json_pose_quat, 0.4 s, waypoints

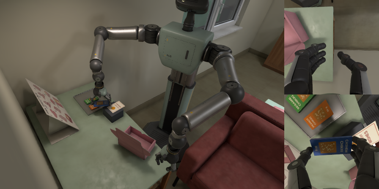R 483 -370 904, 1 0 -100, -68 73 0, 105, tips 0 -62 146, 23 61 147, 0 61 147, -23 61 147. L 653 241 942, 2 -8 -100, 38 92 -7, 31, tips 0 25 145, 23 -24 146, 0 -24 146, -23 -23 147. Base. Camera 1141 348 1824, -65 -38 -65, -55 83 7
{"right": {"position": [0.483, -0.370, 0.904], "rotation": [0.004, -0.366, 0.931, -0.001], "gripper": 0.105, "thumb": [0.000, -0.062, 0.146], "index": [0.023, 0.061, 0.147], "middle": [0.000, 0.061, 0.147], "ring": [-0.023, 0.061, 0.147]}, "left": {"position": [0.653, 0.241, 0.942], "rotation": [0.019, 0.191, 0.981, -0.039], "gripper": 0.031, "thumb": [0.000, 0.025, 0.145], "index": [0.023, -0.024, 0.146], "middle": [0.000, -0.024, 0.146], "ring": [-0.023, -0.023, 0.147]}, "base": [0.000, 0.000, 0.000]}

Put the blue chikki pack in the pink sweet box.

{"right": {"position": [0.511, -0.207, 0.896], "rotation": [0.002, -0.268, 0.963, 0.003], "gripper": 0.090, "thumb": [0.000, -0.051, 0.147], "index": [0.023, 0.055, 0.148], "middle": [0.000, 0.055, 0.148], "ring": [-0.023, 0.055, 0.148]}, "left": {"position": [0.653, 0.242, 0.941], "gripper": 0.032, "index": [0.023, -0.024, 0.147], "ring": [-0.023, -0.024, 0.147]}}
